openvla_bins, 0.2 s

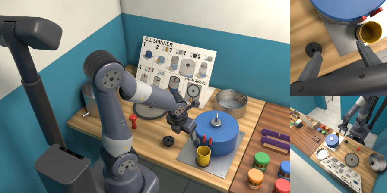R 165 155 1252, 27 58 77, 76 36 -54, 72. Base. Camera 1065, -7 -77 -63

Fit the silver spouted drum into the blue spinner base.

98 108 143 128 125 125 168 128 128 128
